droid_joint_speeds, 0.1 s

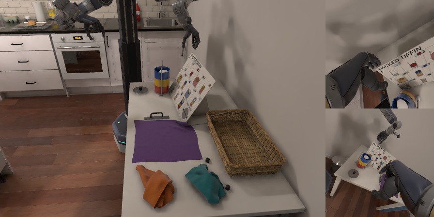R joints 86 67 -61 93 111 -95 -56, 399 -342 1240, 8 19 -98, 42 89 21, 38, tips 15 10 124, 15 84 126, 6 44 74, -10 40 66, -21 39 59. L joints 16 95 -102 61 81 -101 122, 574 168 1165, -11 -16 -98, -14 -97 18, 60, tips 15 -10 125, 21 -85 125, 4 -87 125, -12 -85 121, -28 -87 109. Torso joints 780. Base. Camera 1719 -556 1604, -75 36 -55, 43 90 0

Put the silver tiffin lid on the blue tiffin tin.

[0.00, 0.00, 0.00, 0.00, 0.00, 0.00, 0.00, 0.60, 0.000, 0.000, 0.000, 0.000, 0.000, 0.000, 0.000, 0.000, 0.000, 0.000, 0.000, 0.000, 0.000, 0.000, 0.000, -0.08, 0.01, -0.10, -0.57, 0.41, -0.07, 0.06, 0.41, 0.000, 0.093, 0.000, 0.000, -0.030, 0.000, 0.000, 0.000, 0.000, 0.000, 0.019, 0.000, -0.001, 0.012, -0.002, 0.001, 0.000, 0.000, 0.00]
